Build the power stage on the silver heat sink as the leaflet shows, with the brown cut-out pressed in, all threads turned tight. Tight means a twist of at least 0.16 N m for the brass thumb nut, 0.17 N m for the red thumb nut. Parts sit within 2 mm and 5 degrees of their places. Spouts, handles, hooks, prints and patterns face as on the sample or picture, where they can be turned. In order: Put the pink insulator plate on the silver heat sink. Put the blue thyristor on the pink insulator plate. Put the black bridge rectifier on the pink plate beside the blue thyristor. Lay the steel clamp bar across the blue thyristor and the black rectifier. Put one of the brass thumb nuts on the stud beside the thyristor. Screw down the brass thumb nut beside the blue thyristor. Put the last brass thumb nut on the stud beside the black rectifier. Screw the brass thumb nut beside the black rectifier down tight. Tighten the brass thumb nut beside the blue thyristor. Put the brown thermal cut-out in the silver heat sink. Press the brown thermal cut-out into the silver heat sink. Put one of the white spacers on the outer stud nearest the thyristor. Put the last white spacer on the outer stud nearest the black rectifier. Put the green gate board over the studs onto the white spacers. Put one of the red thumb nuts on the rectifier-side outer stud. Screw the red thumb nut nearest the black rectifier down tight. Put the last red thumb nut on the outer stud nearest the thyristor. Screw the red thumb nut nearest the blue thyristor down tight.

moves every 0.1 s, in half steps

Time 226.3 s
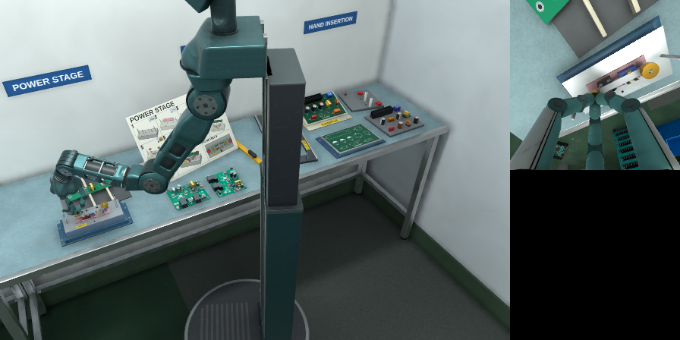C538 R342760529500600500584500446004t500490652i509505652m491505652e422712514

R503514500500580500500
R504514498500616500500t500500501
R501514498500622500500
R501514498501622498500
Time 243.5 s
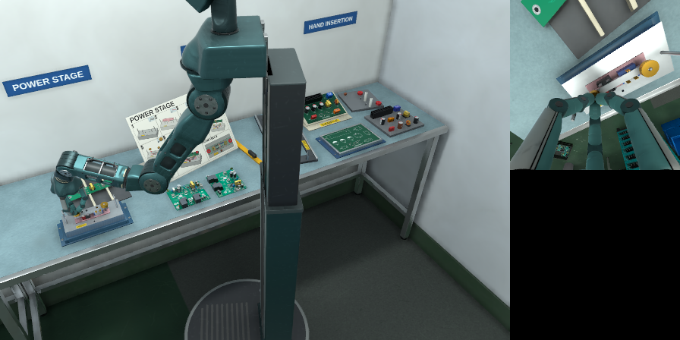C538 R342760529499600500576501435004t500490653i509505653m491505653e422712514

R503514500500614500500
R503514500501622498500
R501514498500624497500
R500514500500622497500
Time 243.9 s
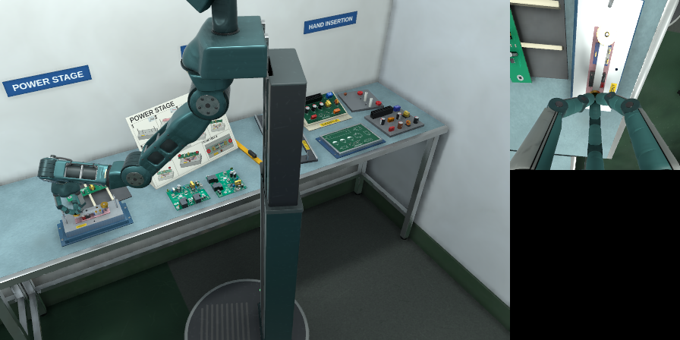C538 R343760529499600500499500400003t500490652i509505652m491505652e410703511

R500508500501608498500t500499500
R499504502501594498500
R499500502501564498500
R499496502501504498500t500501500
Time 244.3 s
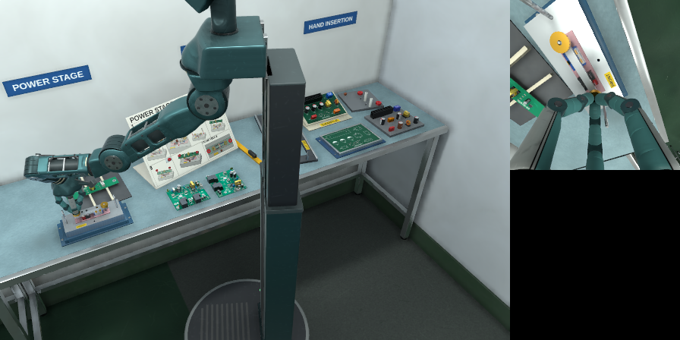C538 R342760529499600500447500415004t500489653i508505652m491505652e398689512

R502494501501450498500i501501500
R503494500501424498500
R503496500501406498500
R503498500500390500500
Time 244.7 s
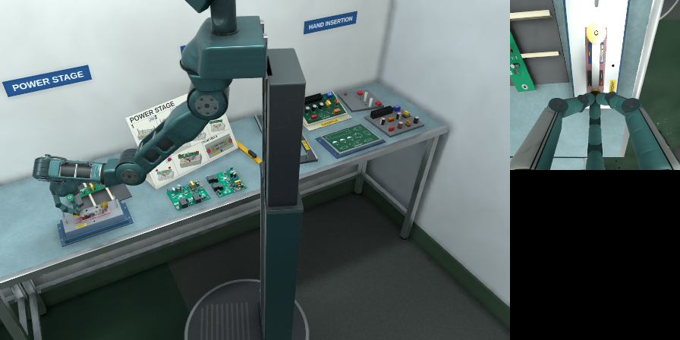C538 R342759529500600500506500400004t500490653i509505652m491505652e407700511

R502500501500382500500
R502502501500380500500
R502504501500380500500
R502508501502402501500
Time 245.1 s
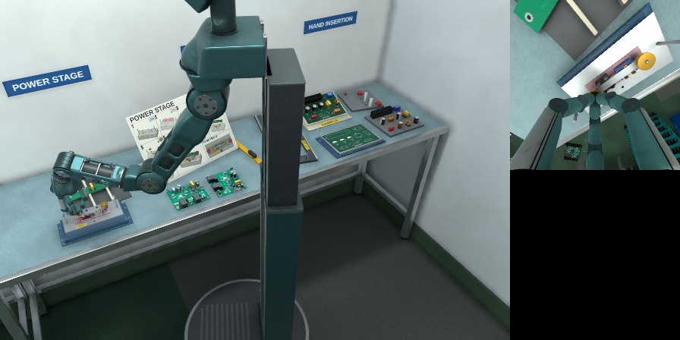C538 R342760529501600500574499433004t500490653i509505652m491505653e421711513

R502512501502490501500
R503514500500574500500
R503514500498614499500t500499500
R503514500500622497500
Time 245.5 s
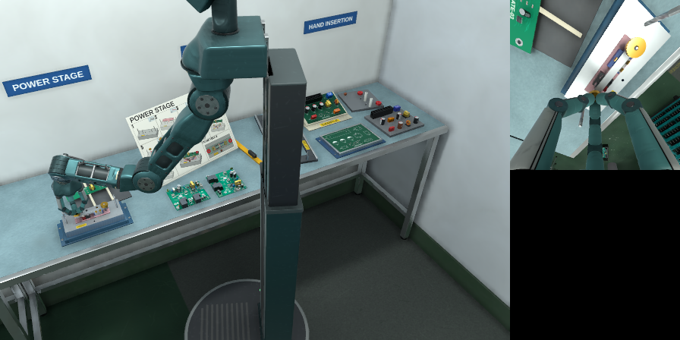C538 R342760529499600500542500409004t500490652i509505652m491505652e418709512

R503514500500624497500
R502512501501620498500i500500501
R502508501503608497500
R499504502501594496500
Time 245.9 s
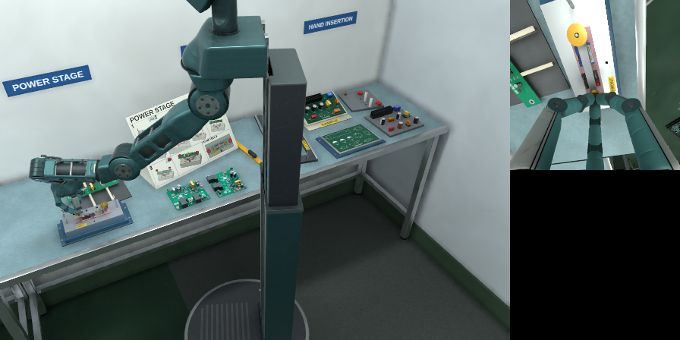C538 R342760529499600500463500407003t500490652i509505652m492505652e403695511

R499500502500568497500t500499501i500500501
R500498503501508498500m498501501
R502496501501454498500
R503494500501428498500m499500500
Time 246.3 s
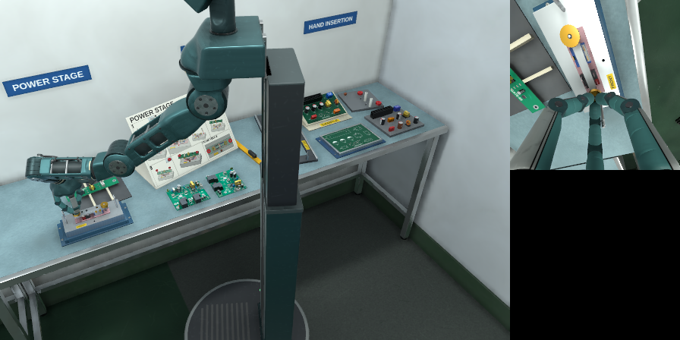C538 R342760529500600500467500406005t500489653i509505653m491505653e401692511

R503494500500408500500
R503498500500390500500m501500500
R503500500500382500500
R502502501503380500500t500501500
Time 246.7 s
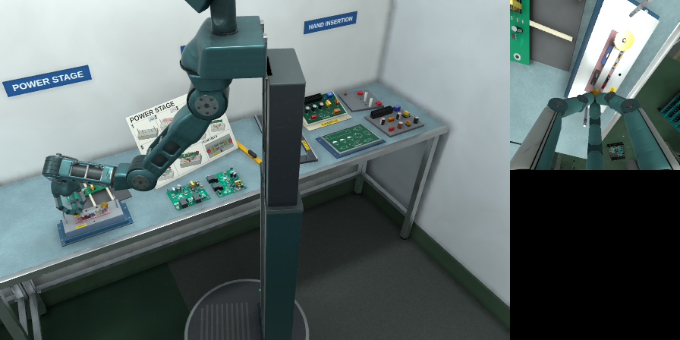C538 R342759529501600500546499411005t500489653i509505653m491505653e414706511

R500504503502380501500
R500506503500396500500
R503510503500480500500
R504514501500568500500
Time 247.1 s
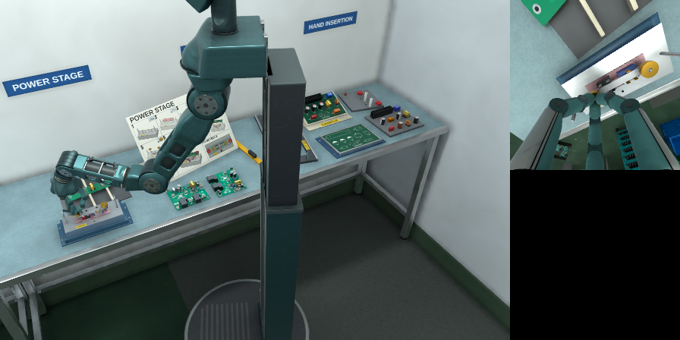C538 R342760529500600500577500436003t500490653i509505653m491505653e422712514

R503514500500612500500
R501514498501622498500t500499500i501500500
R501514498501624498500
R500514500501620498500t500499500
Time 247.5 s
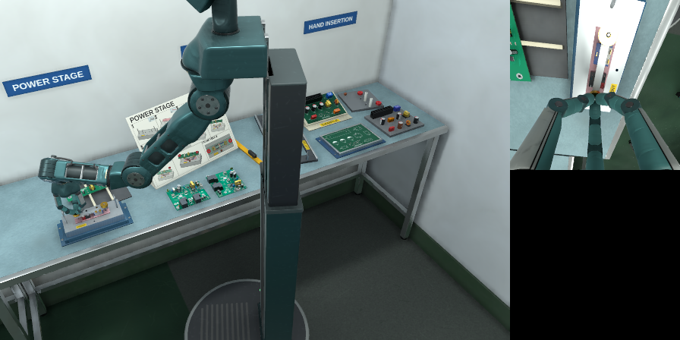C538 R343760529499600500501500400003t500490652i508505652m492505652e411703511

R500508500501608498500
R499504502501594498500m499501500
R499500502500580497500
R500500503500548497500
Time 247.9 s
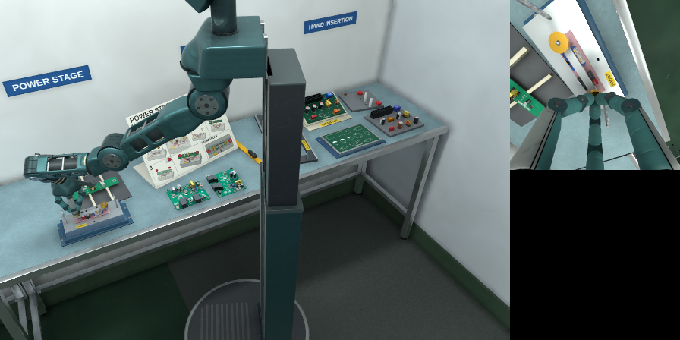C538 R342760529500600500442500419004t500490652i509505652m491505652e397687512

R503500503501518498500
hold
R503500500
R500500500501492498500
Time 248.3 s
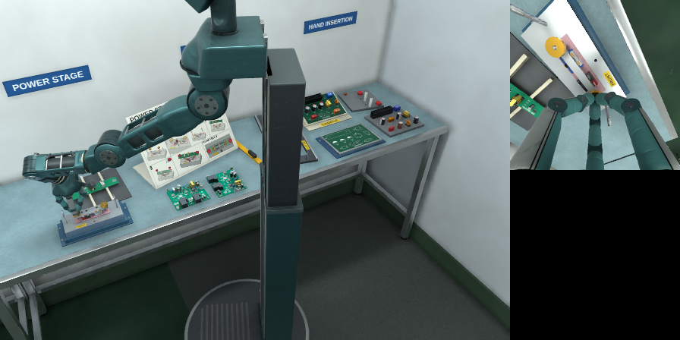C538 R342760529500600500440500420004t500490652i509505652m491505652e395684513

R500498500500466500500
R500496500500440500500
R503494500501426498500
R502494501500408500500
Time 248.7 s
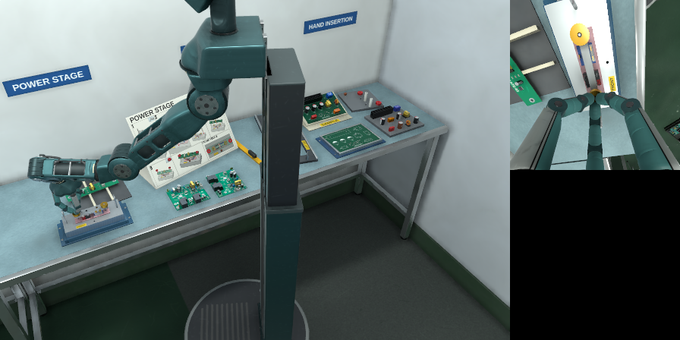C538 R342759529500600500473500404004t500489652i509505652m491505652e403695511

R503500500500392500500
R503502500500382500500
R500500500500380500500
R500504503500380500500
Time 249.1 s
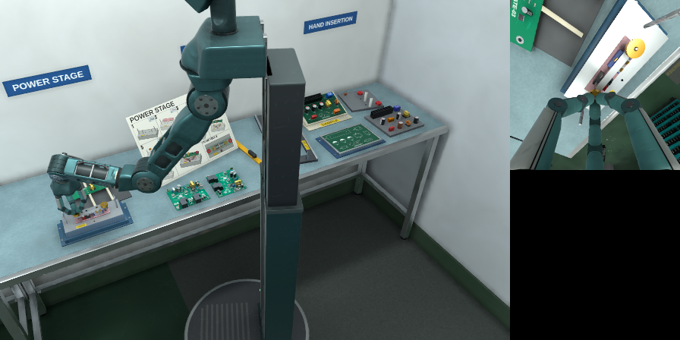C538 R342759529500600500563500422004t500489652i509505653m491505652e417709512

R500506503500392500500
R502510501502470501500
R503514500502562501500
R503514497500610500500
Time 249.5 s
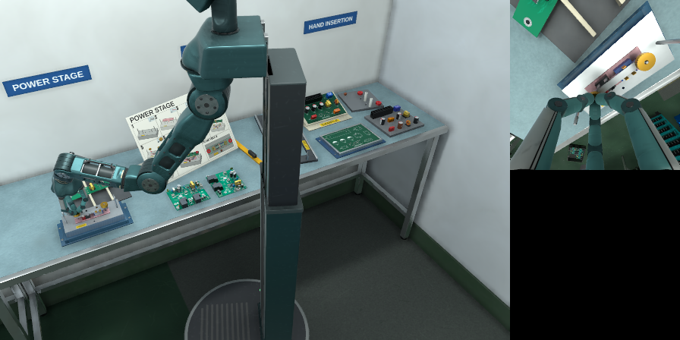C538 R343760529499600500564501423004t500489652i508505652m491505652e421711513

R501514498500622500500m500500501
R500512497500622500500
R498512499501620498500
R499508502500608497500t500501500
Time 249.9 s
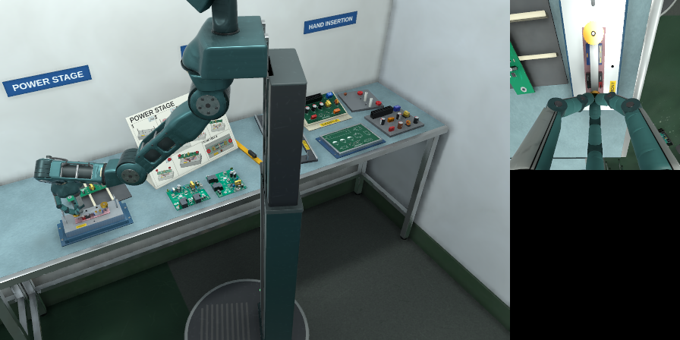C538 R343760529499600500483500401003t500489653i508505652m492504652e407700511

R499504502501596498500i501501502
R497500503501578498500m498501502
R499496502501522498500
R500494503501464498500m499501500
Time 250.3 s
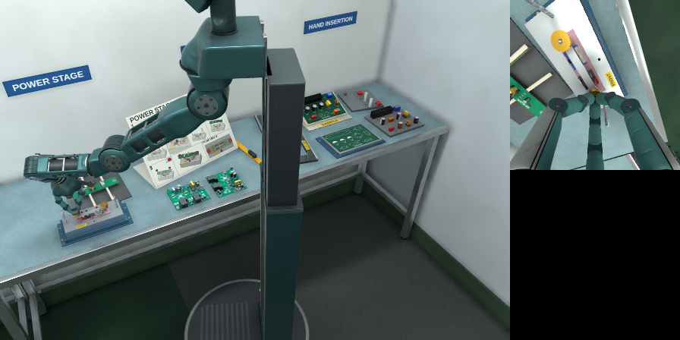C538 R342760529499600500448500415004t500490653i509505653m491505653e398689512

R503496500501430498500
R503500500501414498500i500500499
R504506501501436498500
R503512500500508500500
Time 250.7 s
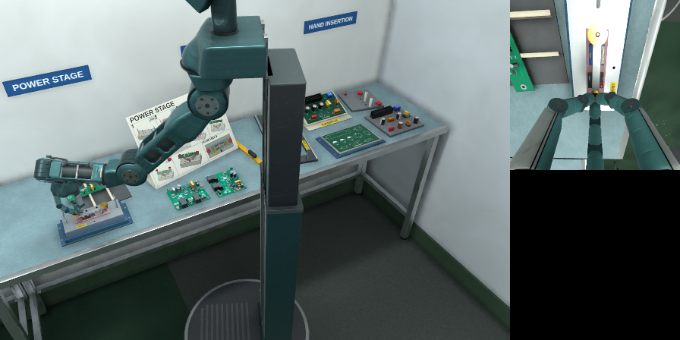C538 R343760529500600500496500400003t500490653i509505652m492505652e408700511

R500512500500566500500
R497506500500584500500
R497500500500582500500m499501501
R499496502501556498500
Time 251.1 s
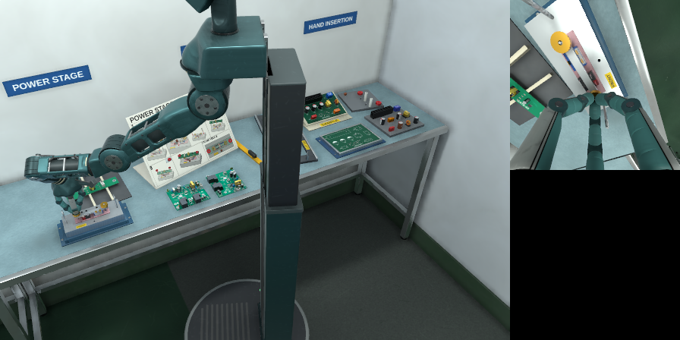C538 R342760529499600500443500418004t500489653i509505652m492505652e398688512

R502492501501522498500i501501501
R500492500500476500500
R503496500500434500500
R504498498500410500500
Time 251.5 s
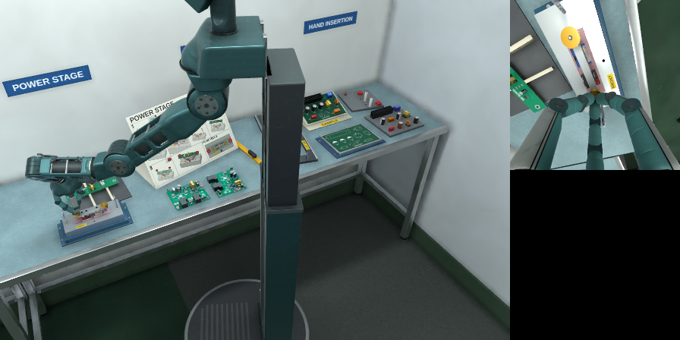C538 R342759529500600500468500405004t500490653i509505652m491505652e401692511

R503500500500402500500
R500500500501400498500
R499500502501400498500
R500500500500398500500
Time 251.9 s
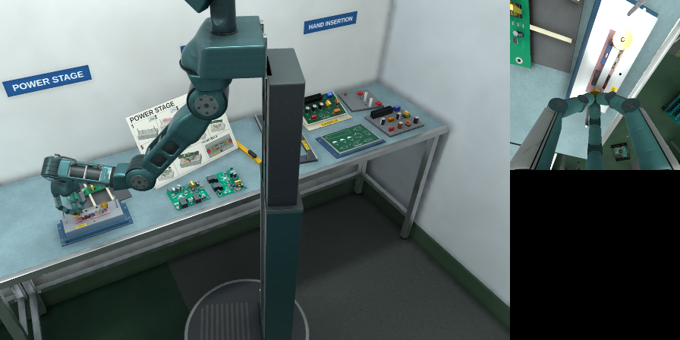C538 R342759529500600500541500409004t500490653i509505652m491505652e414706511

R502500501500398500500
R503500503500400500500
R502502501500400500500
R499502502500426500500
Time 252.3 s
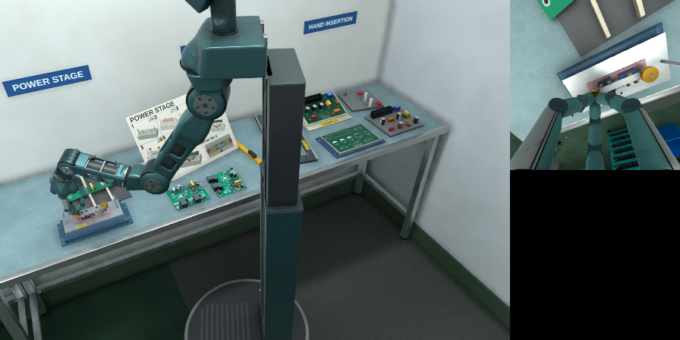C538 R342759529500600501591500459004t500490653i509505652m491505652e423712514

R499500502500466500500
hold
hold
R502500501500500500500
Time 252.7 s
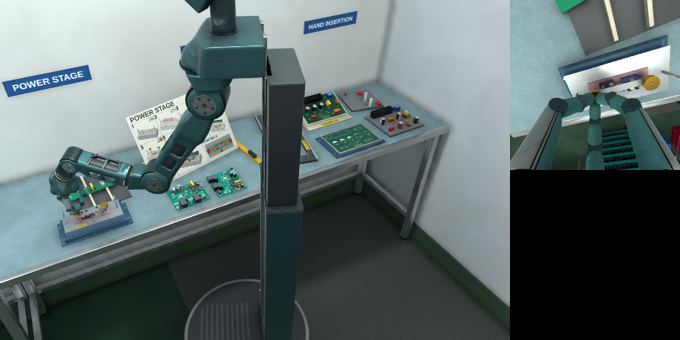C538 R342759529500600501594500466004t500490653i509505652m491505652e424713515

R502500501t500499500
Rt500494500i505503500m495503500
Rt500488500i510506500m490506500
Rt500488500i510506500m489506500
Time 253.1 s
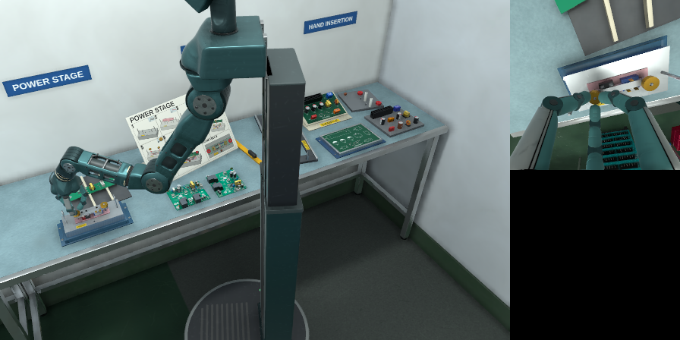C538 R342759529500600501594500467020t500481653i515509652m485509652e424713515

hold
hold
hold
R500504500
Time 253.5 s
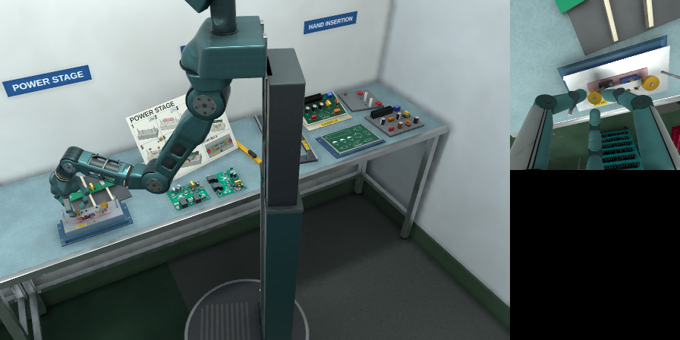C538 R342759529500600501594500467031t500476653i520512652m479512652e424713515

R500508500
R501512498
R501514498
R500510500
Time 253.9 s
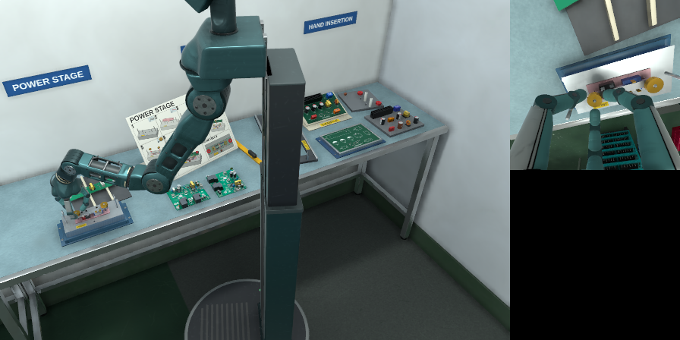C538 R342762529500600501594500467031t500476653i520512652m479512652e424713515

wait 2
R500500500t500501500
Rt500506500i496498500m504498500
hold
Rt500506500i496497500m504498500
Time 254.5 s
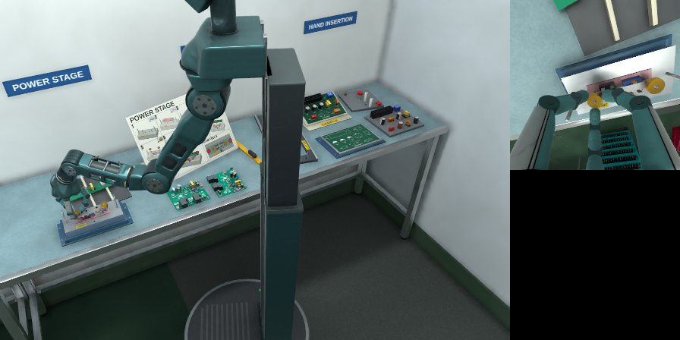C538 R342762529500600501594500467024t500481653i518510653m482511653e424713515

Rt500505500i496497500m504497500
Rt500505497i494497497m506496497
Rt500512494i487492492m515491492
Rt500516491i482489488m520488487
Rt500514492i484491490m518490489
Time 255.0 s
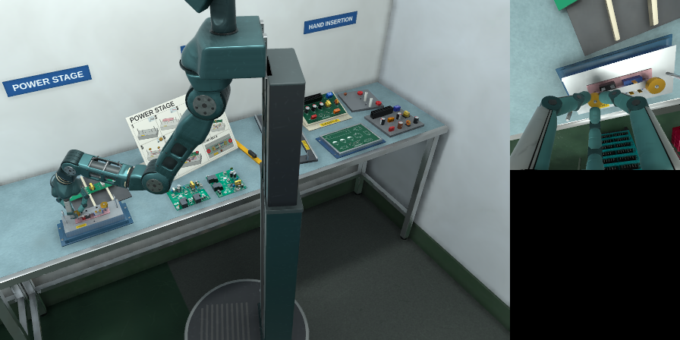C538 R342762529500600501594500467017t500484652i514508651m484509652e424713515

R502502501500520500500t500511494i487493493m515492492
R502502501500552500500t500506497i493496496m508495496
R502502501500572500500t500503499i497498499m504497498
R500502500500578500500
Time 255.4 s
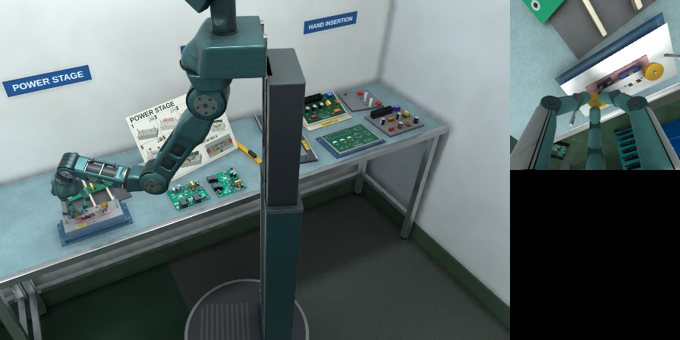C538 R342762529500600500583500445017t500483652i514508651m484509652e422712513

R500502500500578500500
R500502500500578500500
R500502500500558500500
R498502499501526498500
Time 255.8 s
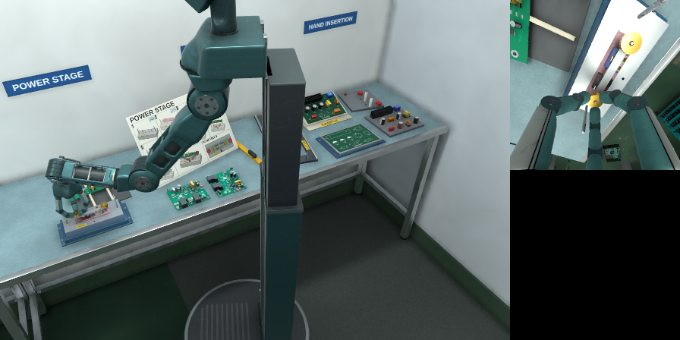C538 R342762529500600500537500407019t500483652i514508651m484509652e415707511

R500502500501506498500
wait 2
Rt500502499i498499499m503498499
Rt500499500i501500500m499500500
hold
Rt500498500i502501500m499501500
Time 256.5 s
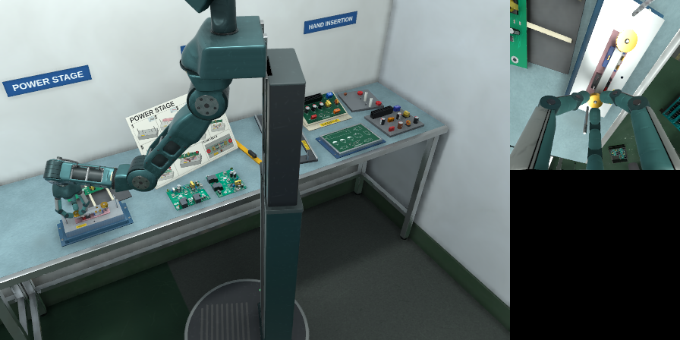C538 R343762529500600501535501406021t500482652i515509651m482510652e414706511

Rt500498500i502501500m498501500
R498500499t500497500i503502500m497502500
hold
Rt500497500i502501500m499501500
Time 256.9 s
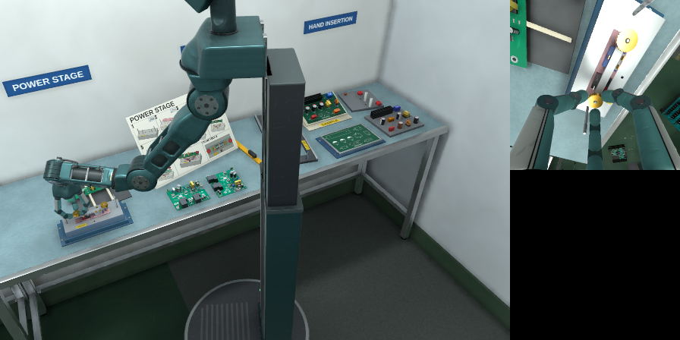C538 R342762529500600501535500406028t500478652i518510651m480512652e414706511

R500498500500470500500i502501501
R500496500500422500500i502501501
R502498501498392499500
R502500501499384502500
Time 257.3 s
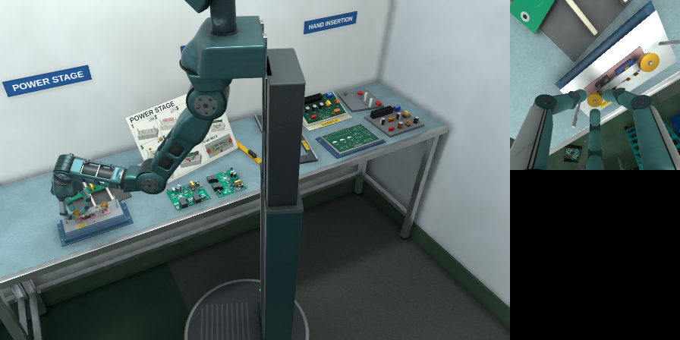C538 R342762529501600500581499441030t500477652i520511652m479512652e420711513

R500502503500412503500
R499502502500460503500
hold
hold
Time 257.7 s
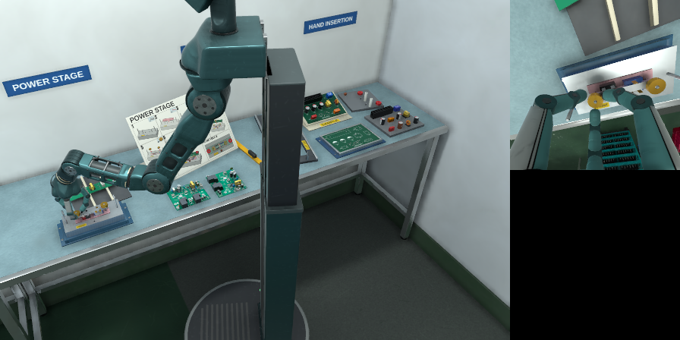C538 R342762529499600501594501467030t500477652i520512652m479512652e424713515

hold
hold
hold
R502500501
hold
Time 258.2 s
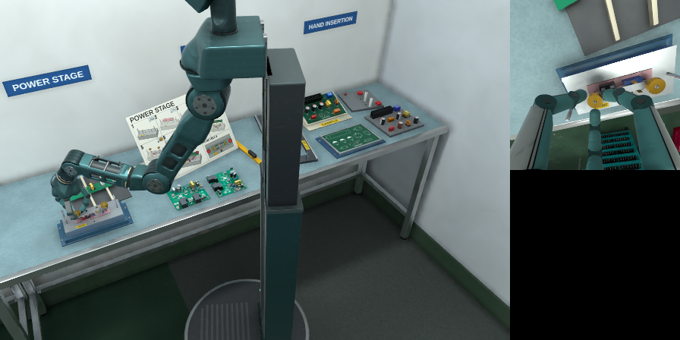C538 R342762529499600500594501466030t500477652i520512652m479512652e424713515

hold
hold
Rt500504500i496498500m504498500
hold
Rt500504500i496498500m504498500
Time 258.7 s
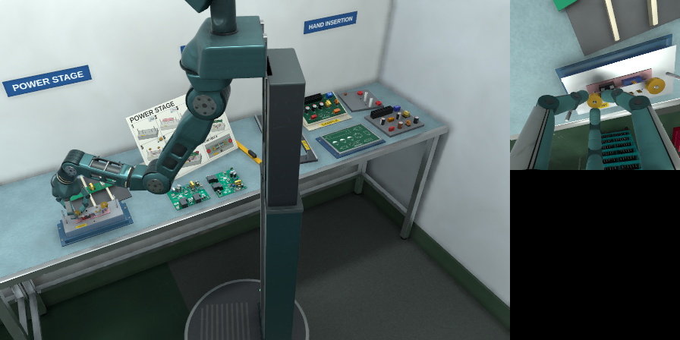C538 R342762529499600500594501466024t500480652i517510652m482510652e424713515

Rt500504500i496498500m499500500
Rt500504500i496498500
Rt500505498i494496497m508495497
Rt500510494i486492491m516491492
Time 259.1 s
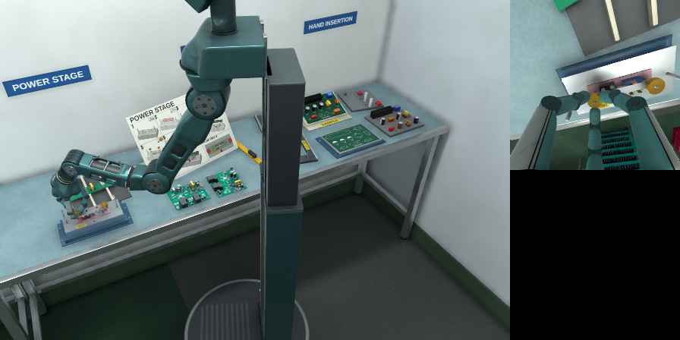C538 R342762529499600500594501466020t500482652i514508652m483510652e424713515

Rt500511494
R503500500501520498500t500512494i485491491m516491491
R503502500501550498500t500507497i491495495m510494495
R500502500500572500500t500503499i498498499m504498499
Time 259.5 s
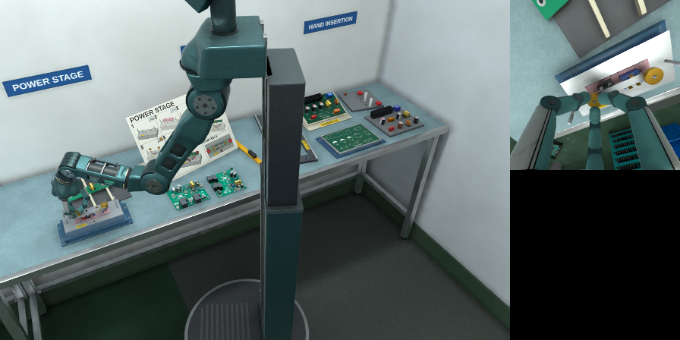C538 R343762529500600501584500445016t500483651i512507651m484509651e423713514

R500502500500578500500
R500504500500578500500m505497498
R500504500500578500500i498498499
R500502500500560500500i498498499m506496497
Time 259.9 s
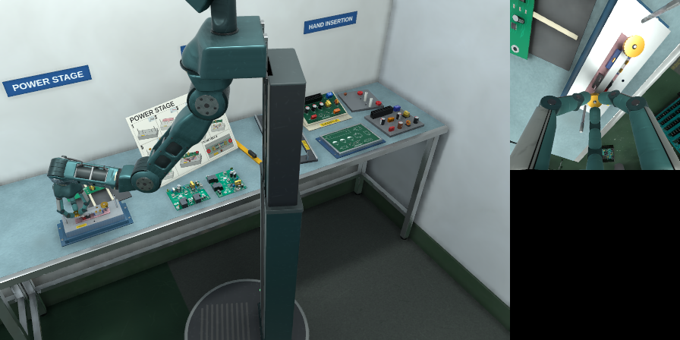C538 R343762529500600500546500411017t500483651i513507651m484509652e417708512

Ri498498499m506496497
R497502500501506498500i498498499
Rt500502499i498498499m505496497
Ri498498499m505496497
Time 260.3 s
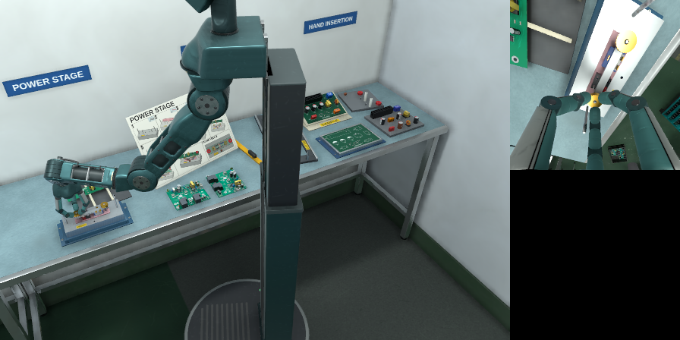C538 R343762529500600501535501406017t500484651i513508651m484509652e415707511

Ri498498499
Rt500501500i499499500m502498499
Rt500499500i501500500m500500501
Rm499500500
Rt500498500i502501500m499501500
Rt500497500i502501500m498501500
Rt500497500i503502500m497502500
hold
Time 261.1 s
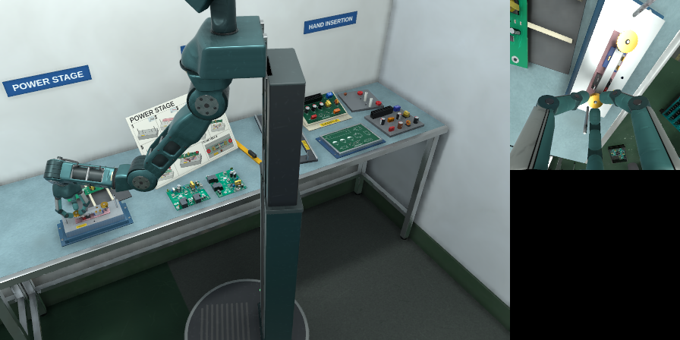C538 R343762529500600501535501406023t500480651i515509650m481511652e415707511

Rt500499500i503502501m499500500
R501500498500470500500
R501498498498424499500t500499500
R503498500498392499500t500498501i502501501
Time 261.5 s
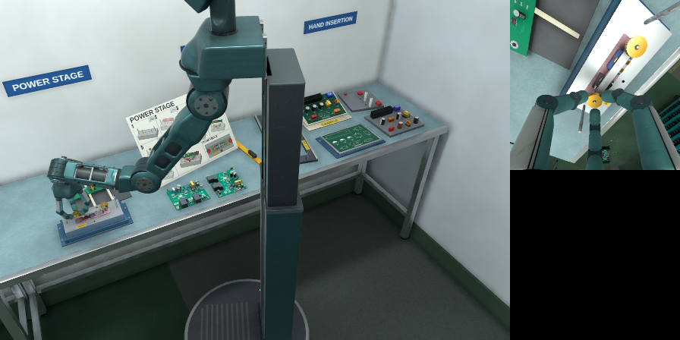C538 R343762529501600500558500419026t500479651i518510651m480511652e418709512

R502500501499384502500t500498501i502501501
R500502503500414503500t500498501i502501501m499500500
R497500503500460503500
Rt500499500
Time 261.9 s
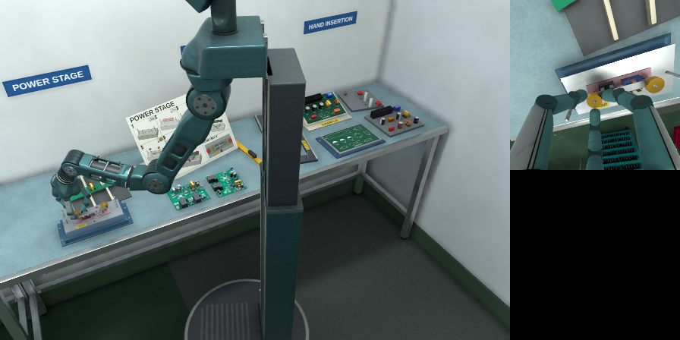C538 R342762529500600501594501466030t500477652i520511652m480512652e424713515

hold
Rt500501500
Rt500505500i496498500m504498500
hold
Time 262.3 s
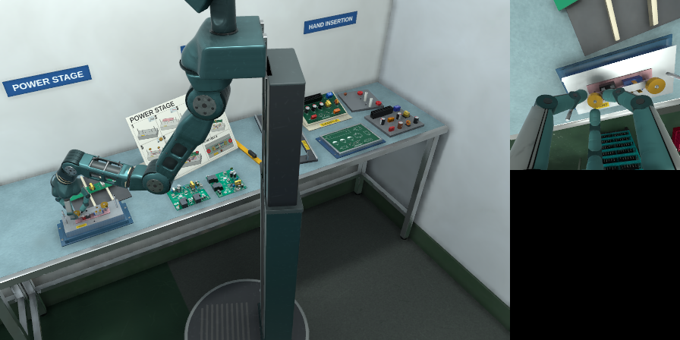C538 R342762529499600500594501466028t500478652i519511652m480511652e424713515

Rt500505500i496498500m504498500
Rt500505500i496498500m504498500
Rt500504498i495497497m505497497
Rt500510495i488493493m513493493
